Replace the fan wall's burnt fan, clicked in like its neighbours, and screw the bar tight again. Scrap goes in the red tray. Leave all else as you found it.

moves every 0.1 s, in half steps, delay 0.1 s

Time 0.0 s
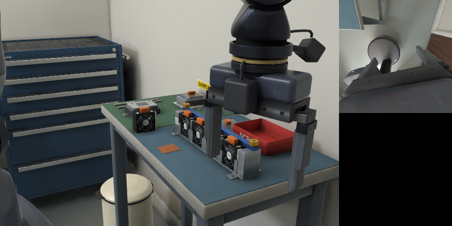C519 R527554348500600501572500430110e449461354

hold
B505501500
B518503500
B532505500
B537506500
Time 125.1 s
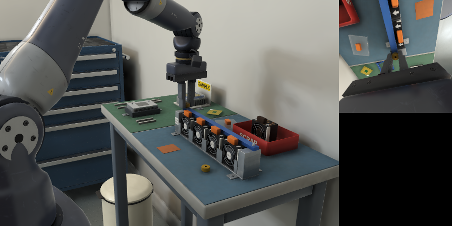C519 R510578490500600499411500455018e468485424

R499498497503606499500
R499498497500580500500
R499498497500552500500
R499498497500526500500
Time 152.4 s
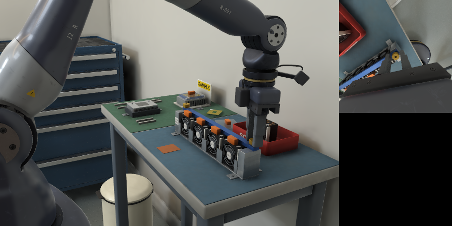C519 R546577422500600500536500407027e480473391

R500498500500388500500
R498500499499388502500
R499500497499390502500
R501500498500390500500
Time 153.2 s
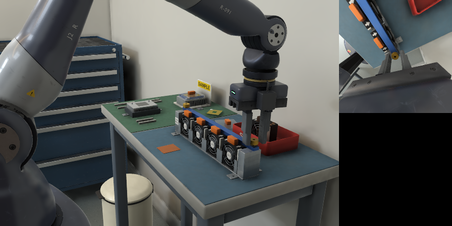C519 R546577422500600500589500546027e480473391

R499498497500390500500
R498500499499394502500
R500500500499418502500
R500500500500450500485
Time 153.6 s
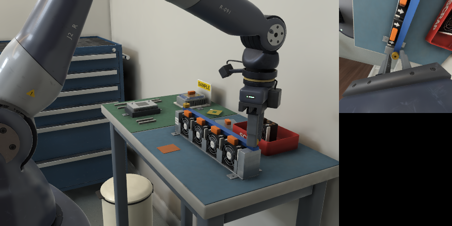C519 R546577422500600499535501594027e480474391

R499498497501492498500
R499498497501528498500
R500498500500568500500
R500498500500598500500
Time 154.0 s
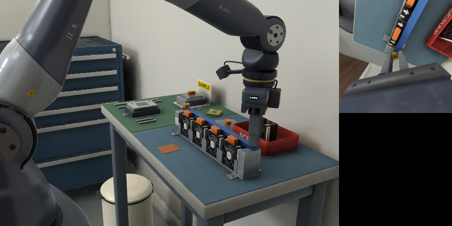C519 R546577422500600500542500591018e480473391

R500498500501610498492
R500498500501610498500
R500498500501612498500
R500498500501612498500
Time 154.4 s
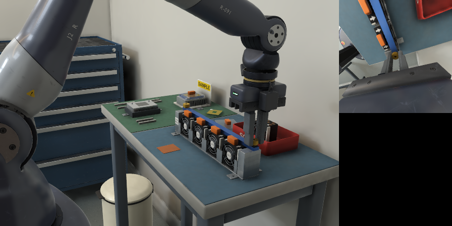C519 R545577422500600500595500532018e480474391

R500498500501612498500
R502498501501612498500
R502498501501610498500
R502498501499612497500
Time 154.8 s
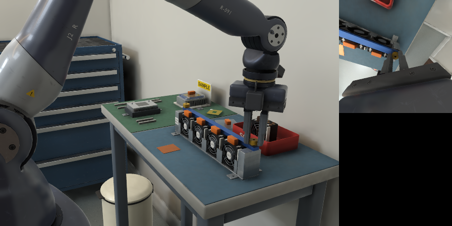C519 R545578422499600500581501442018e480474391

R502498501499612497500
R502498501499610497500
R502498501501610498500
R502498501499612497500
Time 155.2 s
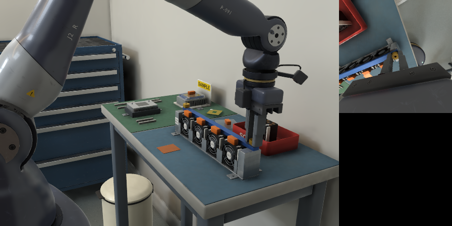C519 R545578422499600500523500403018e480474391

R502498501499612497500
R502498501499610497500
R503498499499612497500
R503498499499612497500
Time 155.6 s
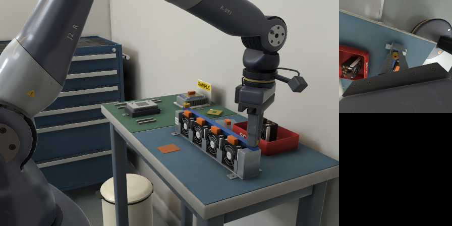C519 R545578422499600500443499418018e480474391

R503498499499610497500
R501498498499612497500
R501498498499612497500
R501496498501610498500
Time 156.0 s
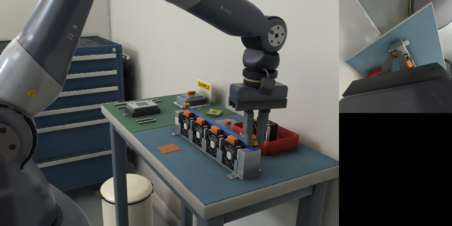C519 R545578422499600500401499488018e480474391

R501496498501610498500
R501496498499608497500
R501496498499582497500
R500496500499550497500
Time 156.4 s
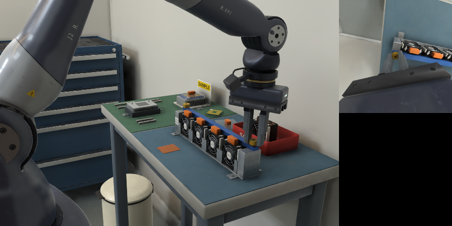C519 R545578422499600500422499562018e480474391

R500496500501526498500
hold
hold
R500498500500482500510
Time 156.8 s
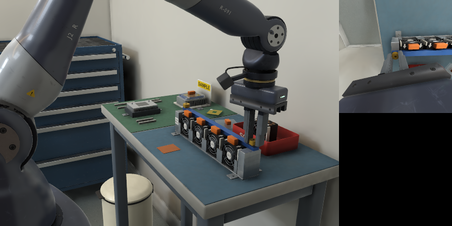C519 R546578422500600500433500575018e480473391

R500498500500462500509
R499498497500430500500
R499500497500404500500
R498500499500390500500
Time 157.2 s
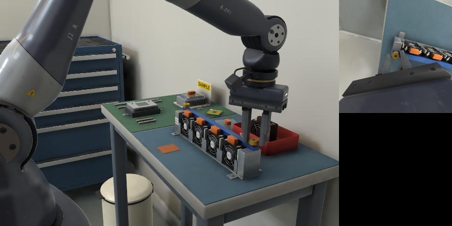C519 R546577422500600500406500534027e480473391

R498500499500390500500
R499498497499390502500
R499498497499390502500
R498500499502388501500
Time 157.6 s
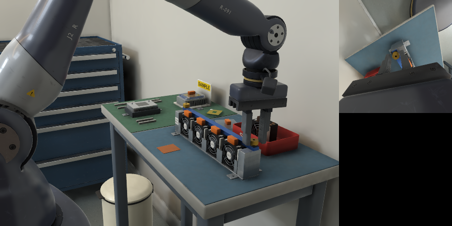C519 R546577422500600500411500454027e480474391

R498500499502388501500
R499498497499388502500
R498498499499390502500
R500500500500388500500
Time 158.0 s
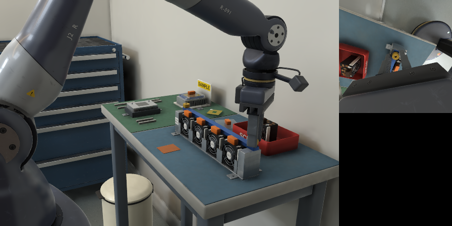C519 R546577422500600500464500407027e480473391

R500500500500388500500
R498498499500388500500
R499498497500388500500
R499498497499390502500
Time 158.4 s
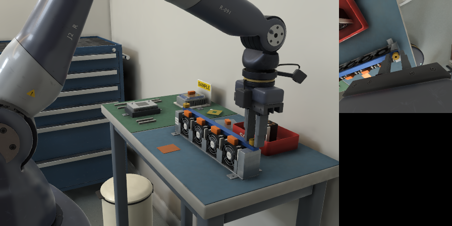C519 R546577422500600500546500411027e480473391

R499500497499390502500
R500500500500390500500
R500498500500388500500
R498498499499388502500
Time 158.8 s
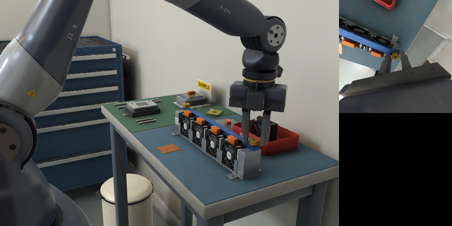C519 R546578422500600500597500474027e480473391

R498498499499388502500
R498500499502388501500
R501500498502390501500
R501498498500390500500
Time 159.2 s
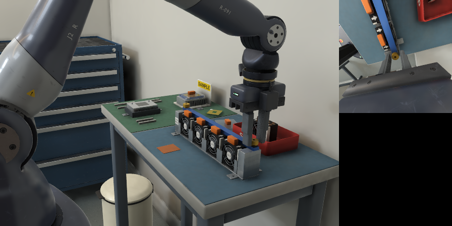C519 R545578422500600500584500554027e480473391

R498498499500394500500
R498498499500418500500
R499500497500450500485
R499500497500490500500
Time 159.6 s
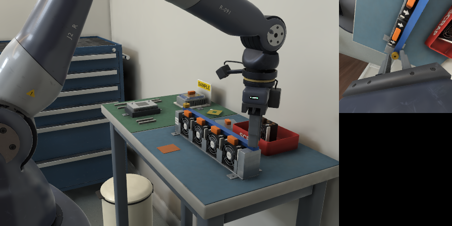C519 R546577422500600500531500595027e480473391

R498498499500528500500
R500498500500568500500
R500498500500596500500
R500498500501608498492
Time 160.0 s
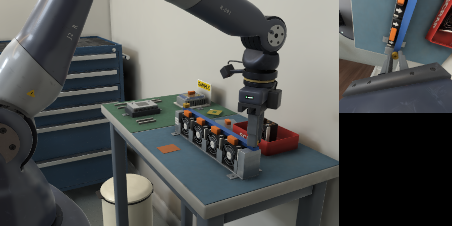C519 R546578422500600500559500581018e480473391

R500498500501612498500
R500498500501614498500
R499498502501612498500
R499498502501610498500
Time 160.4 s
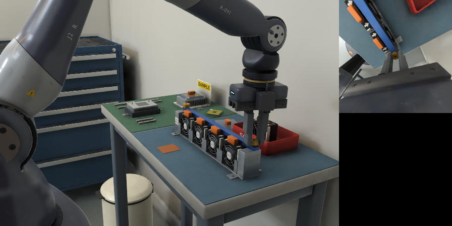C519 R545578422500600500599500511018e480473391

R502498501501612498500
R502498501501612498500
R502498501501612498500
R502498501499612497500
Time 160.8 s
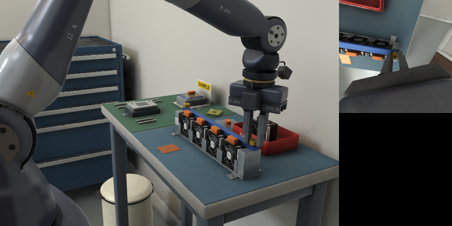C519 R545578422499600500575500434018e480474391

R502498501499614497500
R502498501499612497500
R502498501501612498500
R502498501499610497500
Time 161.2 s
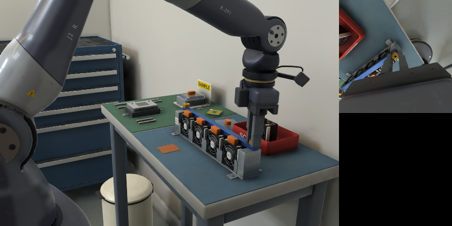C519 R545578422499600500501500400018e480474391

R502498501499610497500
R502498501499610497500
R503498499501612498500
R503498499501612498500
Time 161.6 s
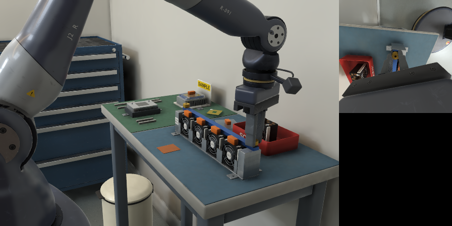C519 R545578422499600500420499440018e480474391

R503498499499612497500
R501498498499610497500
R501498498499612497500
R501498498501612498500
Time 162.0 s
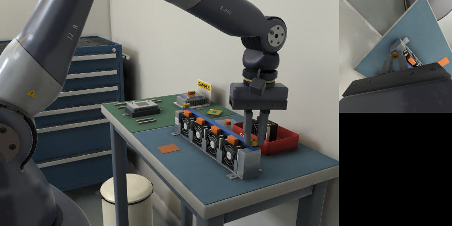C519 R545578422499600500400499509018e480474391

R501498498501606498500
R501498498499580497500
R500498500499552497500
R500496500500526500500
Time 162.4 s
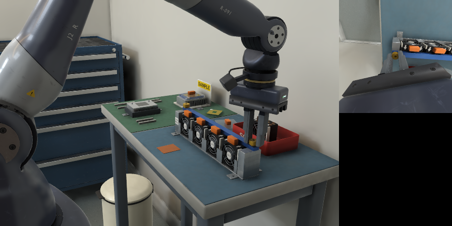C519 R546578422500600500428500569018e480474391

R500498500500508500500
hold
hold
R500498500501482498510
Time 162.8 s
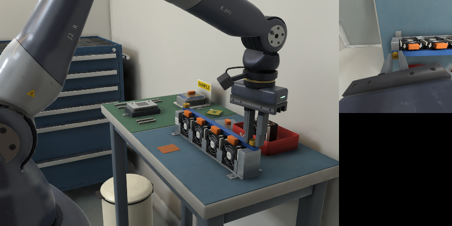C519 R546578422500600500433500575018e480474391

R500498500500462500509
R499498497500430500500
R499500497500402500500
R498500499500392500500
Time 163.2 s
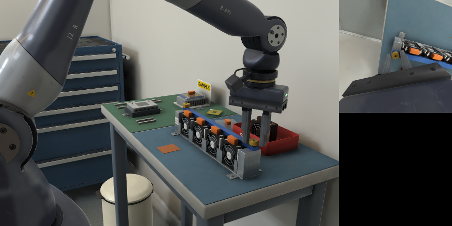C519 R546578422500600500406500534027e480473391

R498500499499390502500
R499498497499390502500
R499498497500390500500
R498498499502388501500
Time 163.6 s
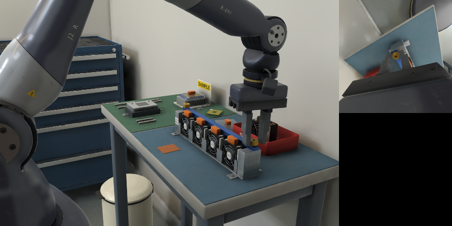C519 R546578422500600500407500464027e480474391

R498500499502388501500
R501500498500388500500
R498498499499390502500
R498498499499388502500
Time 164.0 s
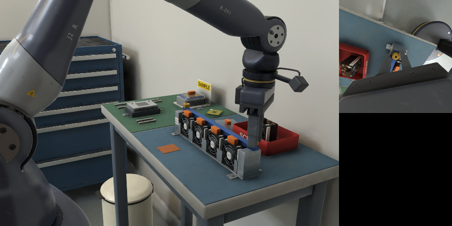C519 R546578422500600500475500403027e480474391

R500500500500388500500
R501500498500388500500
R499498497500390500500
R498498499500388500500
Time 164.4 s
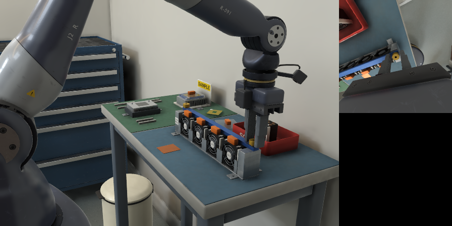C519 R546578422500600500555500416027e480474391

R498498499499390502500
R498500499499390502500
R501500498500388500500
R501498498500388500500
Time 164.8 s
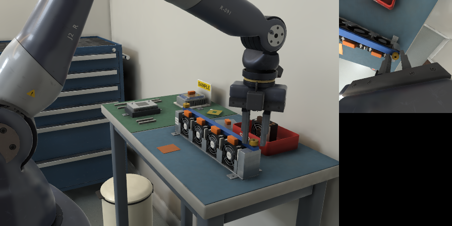C519 R546578422500600500599500484027e480474391

R498498499499388502500
R498498499499390502500
R498500499502388501500
R499498497502388501500
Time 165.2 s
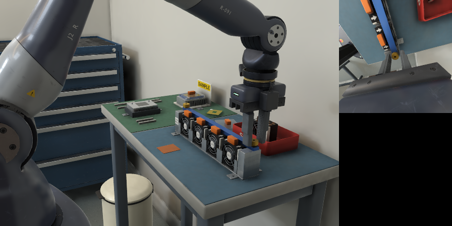C519 R546578422500600500584500554027e480474391

R499498497500394500500
R500498500500418500500
R500500500500452500485
R498500499500492500500
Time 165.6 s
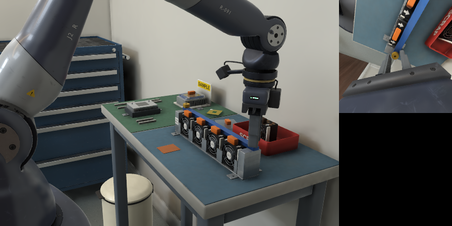C519 R546578422500600500531500595027e480473391

R498500499500528500500
R500498500500566500500
R500498500501598498500
R500498500501612498492
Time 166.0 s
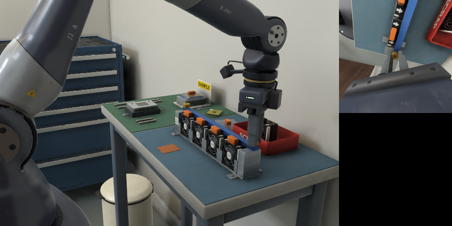C519 R546578422500600500558500582018e480474391

R499498502501612498500
R499498502501612498500
R499498502501614498500
R499498502501614498500
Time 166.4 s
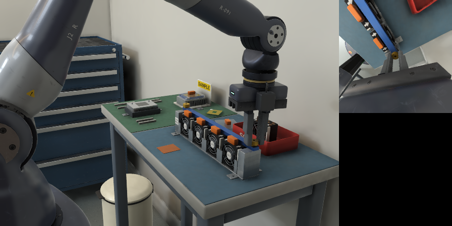C519 R545578422500600500599500512018e480473391

R501498503501612498500
R501498503501612498500
R502498501501612498500
R502498501501614498500
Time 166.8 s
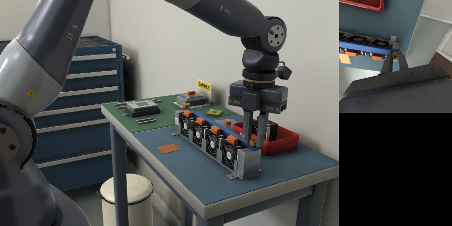C519 R545578422499600500575500434018e480474391

R502498501499612497500
R502498501499612497500
R502498501499614497500
R502498501499614497500
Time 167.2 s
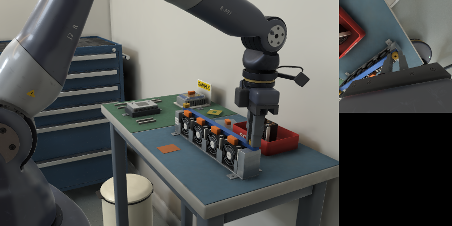C519 R545578422499600500502500400018e480474391

R502498501499612497500
R503498499499612497500
R503498499499614497500
R503498499499614497500
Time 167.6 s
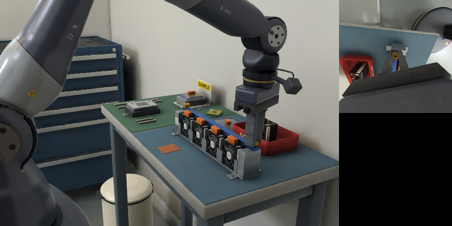C519 R545578422499600500421499439018e480474391

R503498499499614497500
R501498498499612497500
R501498498499612497500
R501498498501612498500
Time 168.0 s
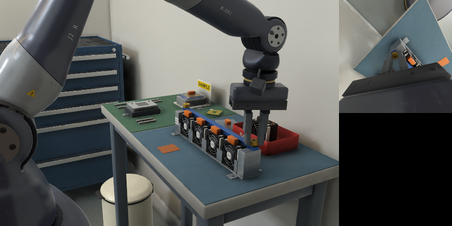C519 R545578422499600500400499508018e480474391

R501498498501606498500
R501498498499582497500
R501498498499552497500
R501498498501524498500
